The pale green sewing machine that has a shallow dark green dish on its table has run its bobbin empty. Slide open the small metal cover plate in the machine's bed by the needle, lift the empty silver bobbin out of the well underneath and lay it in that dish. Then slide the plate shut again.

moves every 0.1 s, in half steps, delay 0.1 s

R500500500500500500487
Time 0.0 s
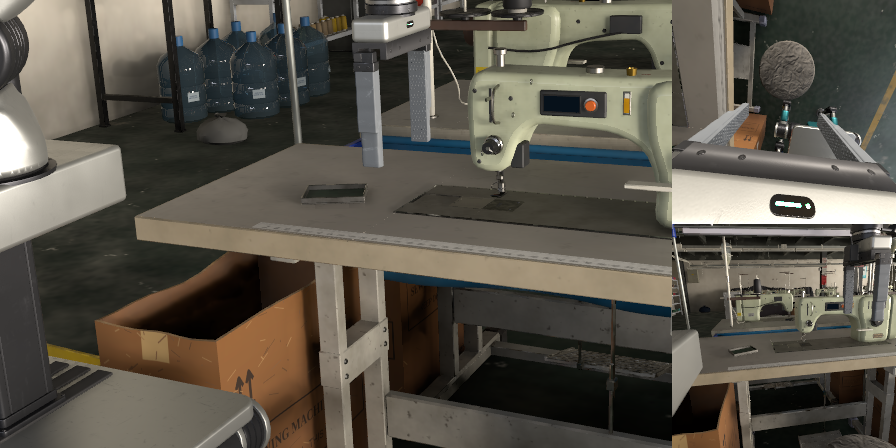C518 R516588595500600500452500412128e439473594

R502504514499498498500
R507510536500492494474
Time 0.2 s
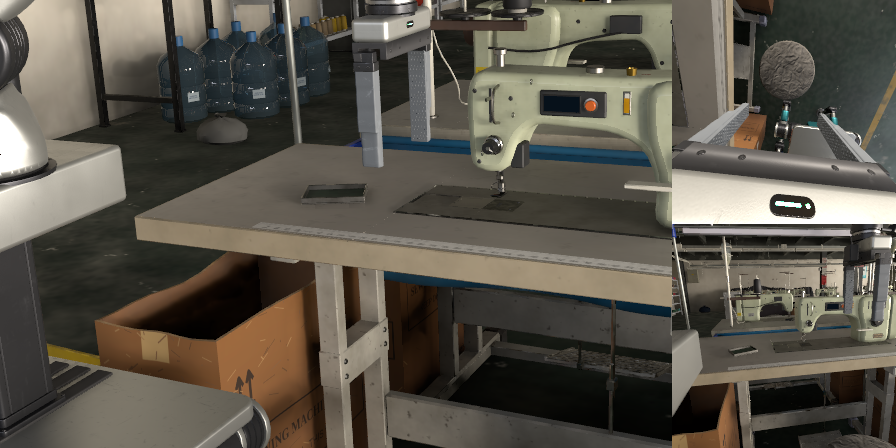C518 R516588595500600500452500412118e439473594

R513520569498486488500
R520530599499480482488
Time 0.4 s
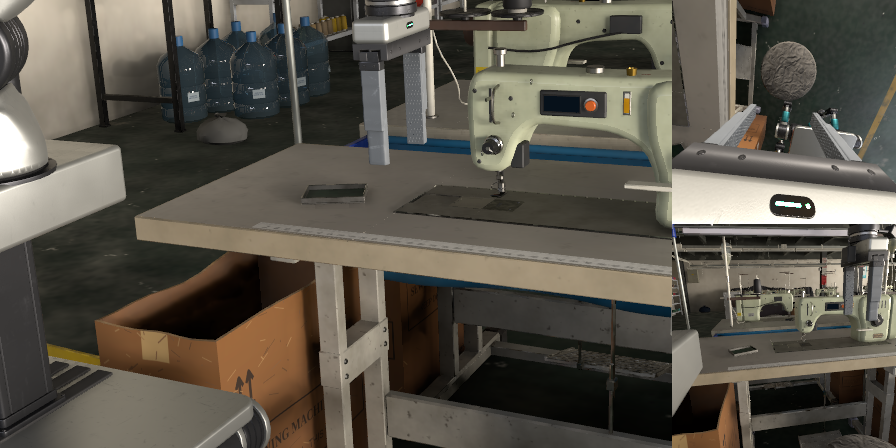C518 R516589598502600500454501411102e439473595

R523536623498476480500
R527540634497472478487
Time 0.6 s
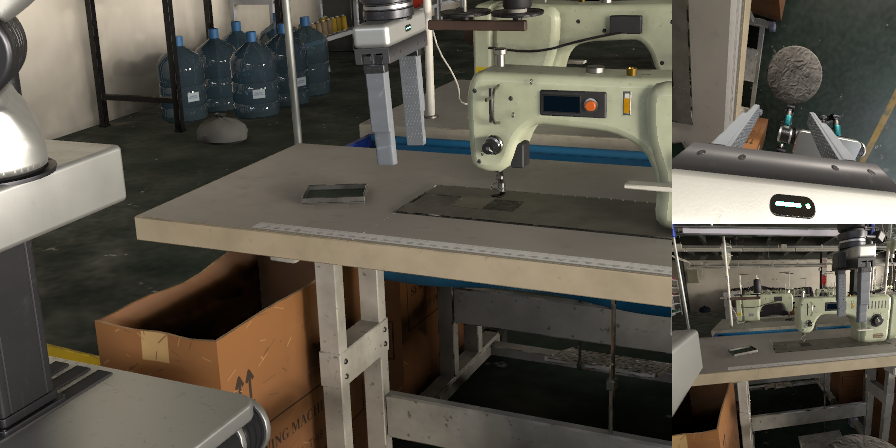C518 R518591606507600500459502409090e439473597

R528540638497472476500
R527540640499470475487
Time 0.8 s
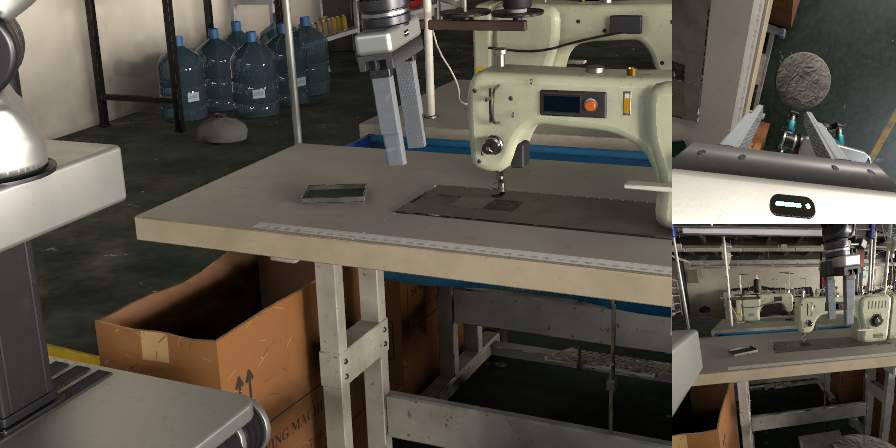C518 R520595617512599499466504406077e440474601

R527538640499472475500
R527538640499472475487
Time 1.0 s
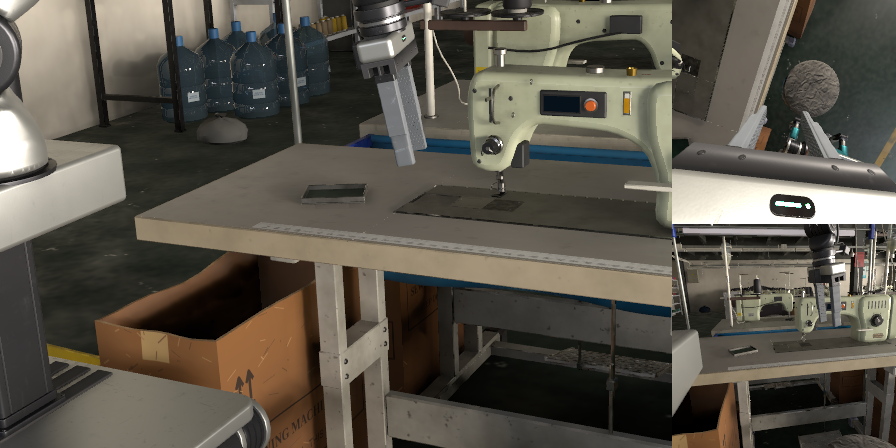C518 R522598628519598500474505403064e441475606

R527538642499472475500
R525538641499472475487
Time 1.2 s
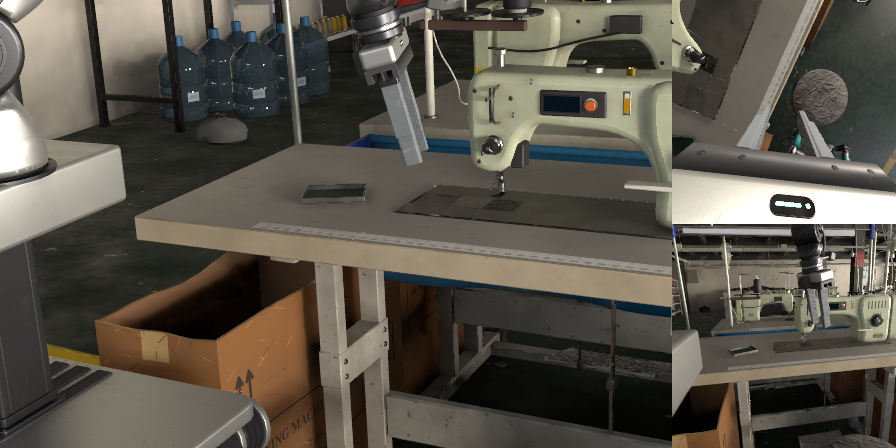C518 R524601639525597501482506402051e442477612

R525538641499472475500
R527538642499470475488
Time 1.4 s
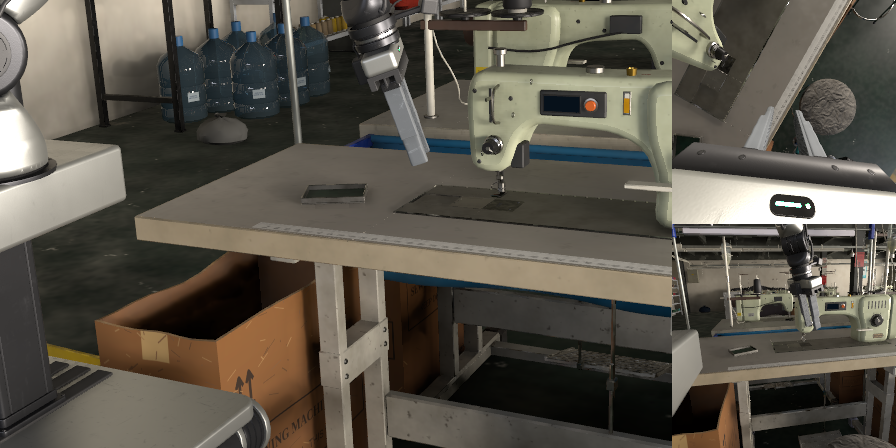C518 R526604650531595503490506401038e442480618

R527538642499470475500
R527538642498470473487
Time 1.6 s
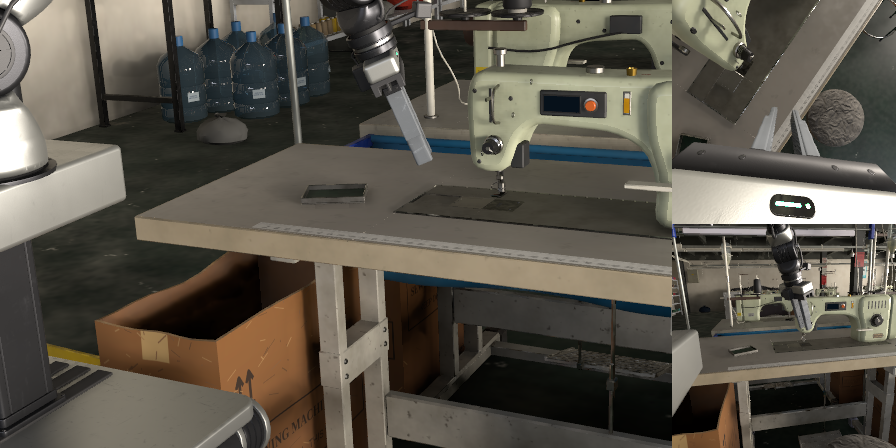C518 R529607661537593505499506400026e443483625

R525538641498472473500
R523538643498472473487
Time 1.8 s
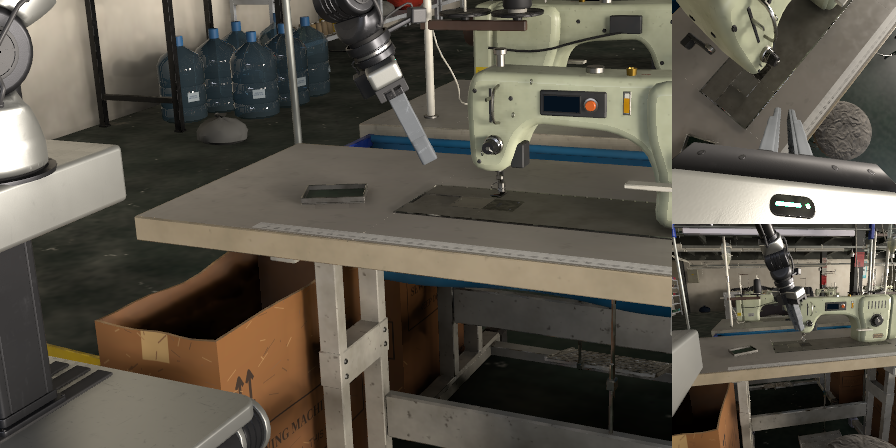C518 R531610672543590508507505400013e443487632

R528540640499472475500
R536546636499472477500
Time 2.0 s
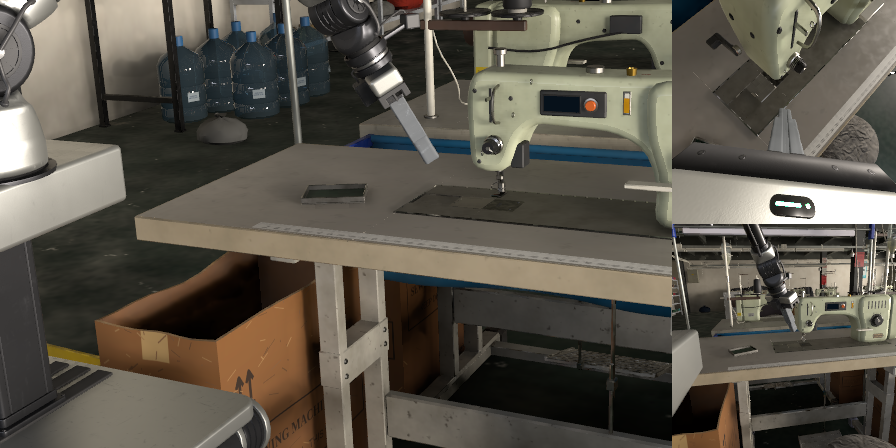C518 R533613684548587510515504401000e442493640

R548556615498476480500
R562568586499482484500
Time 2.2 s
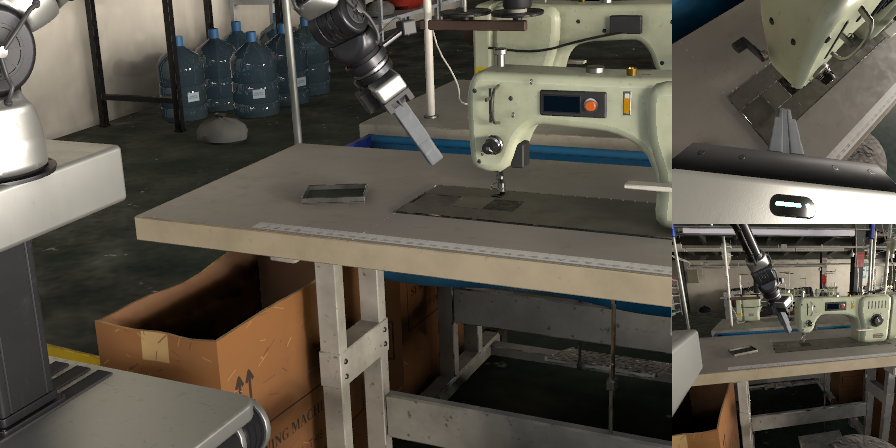C518 R535617694552584514523502403000e441499646

R563566554
R554554527
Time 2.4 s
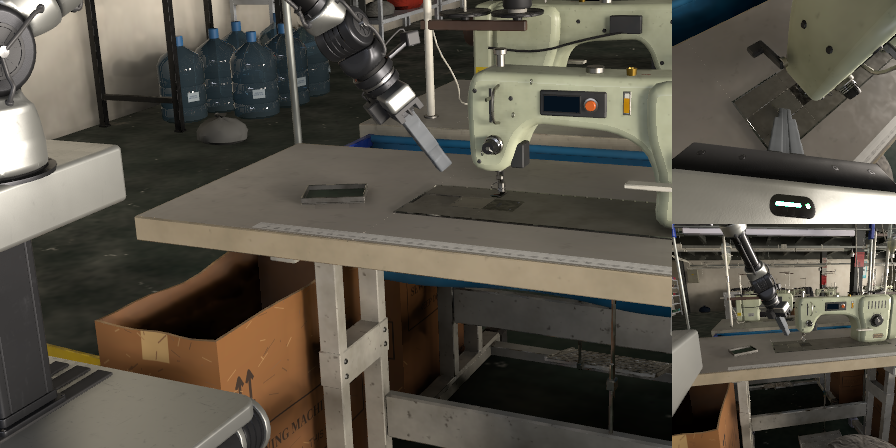C518 R540622701555582516527500404000e443507651

R537536512
R521520502
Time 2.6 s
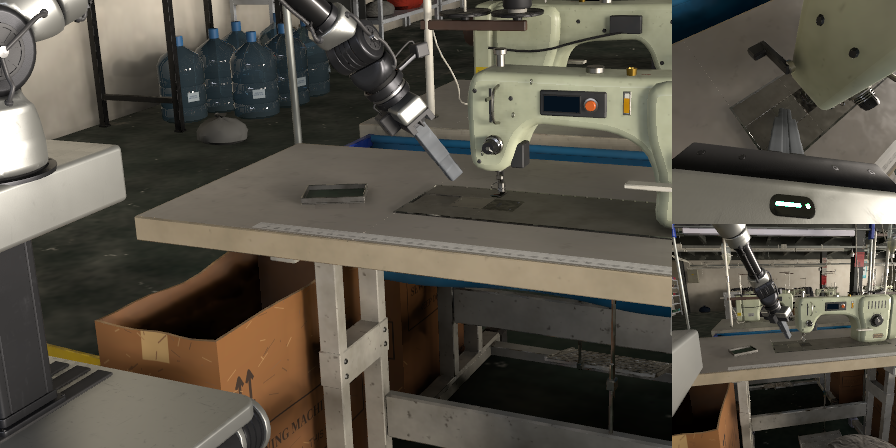C518 R544627704556581517528500404000e446514653

hold
R506504498
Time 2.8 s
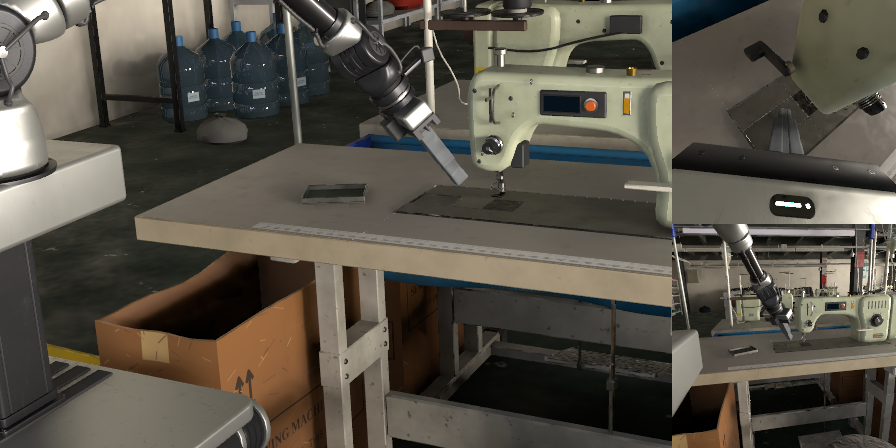C518 R546628704556581517528500404000e447517653

hold
hold
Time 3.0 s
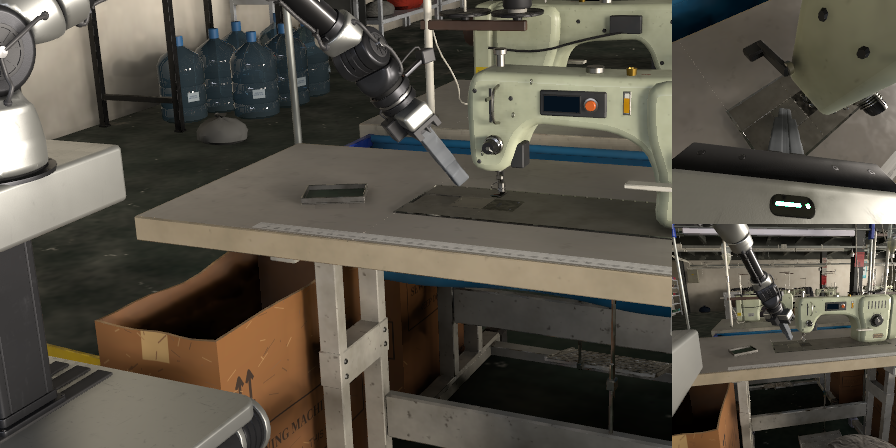C518 R546628704556581517528500404000e448518653

hold
R502502499
R508514498
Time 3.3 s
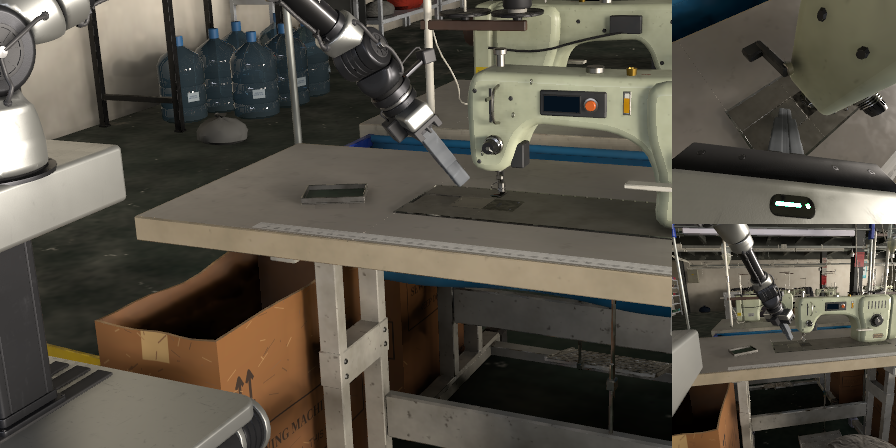C518 R546628704556581517528500404000e448518652

R515530495
R517542495
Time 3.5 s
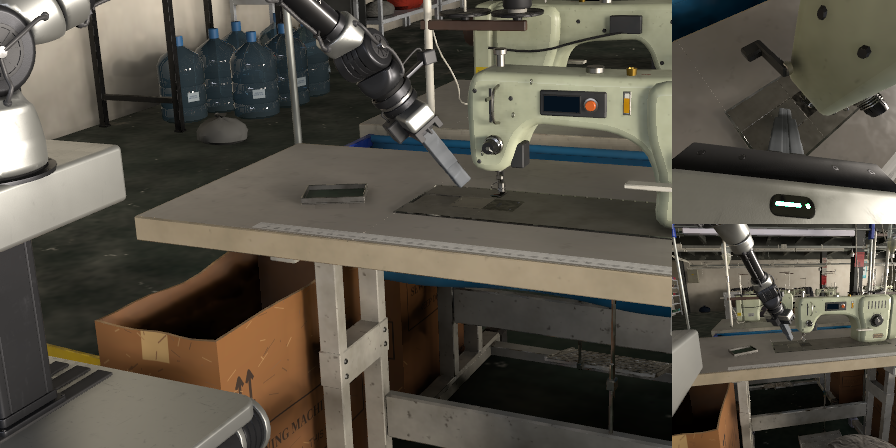C518 R547629704556581517528500404000e448519652

R513542496
R506530500
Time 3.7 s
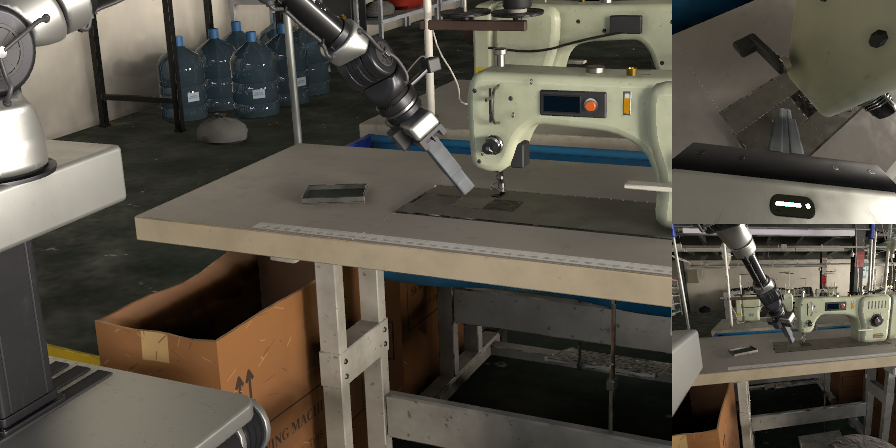C518 R549633703556581517528500404000e450522652

hold
hold
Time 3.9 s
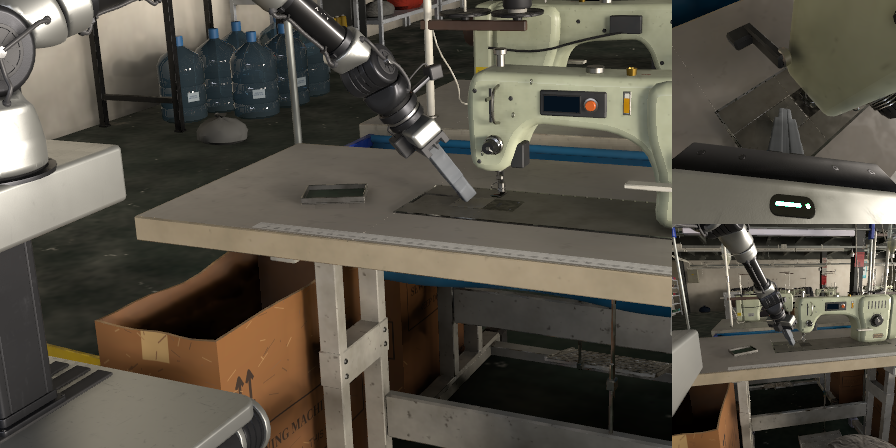C518 R549635703556581517528500404000e450524652

R500504500
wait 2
R482504510
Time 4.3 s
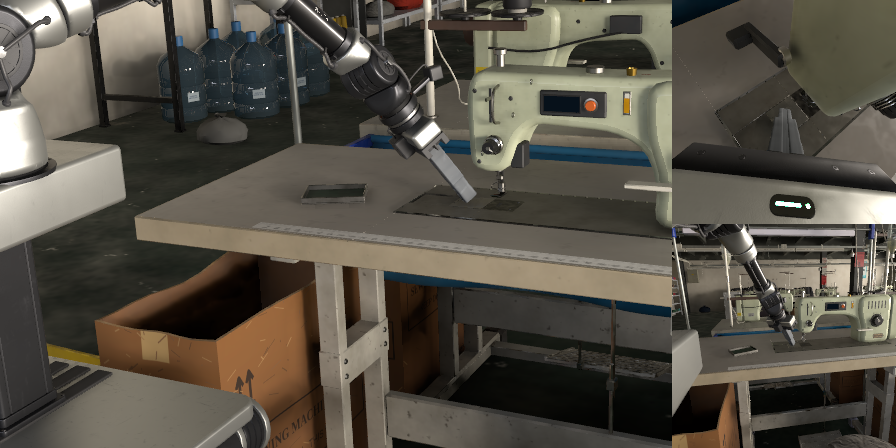C518 R549635703556581517528500404000e450525653

R462504520
R441504533
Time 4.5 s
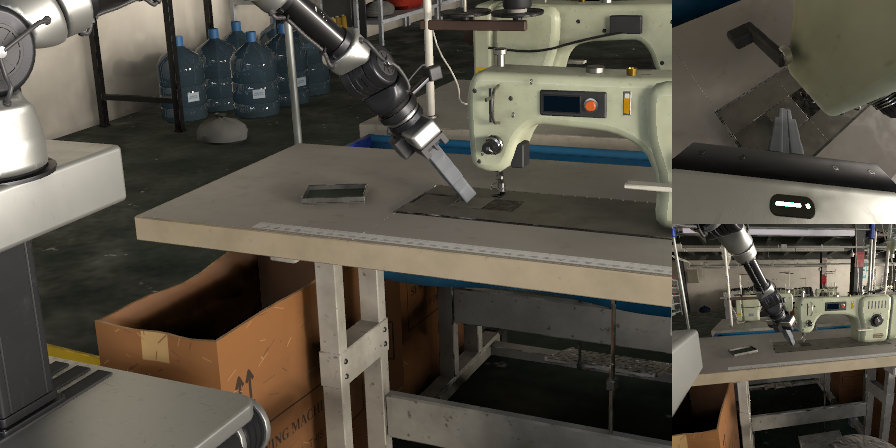C518 R548635704556581517528500404000e450525653

R432504538
R434504537
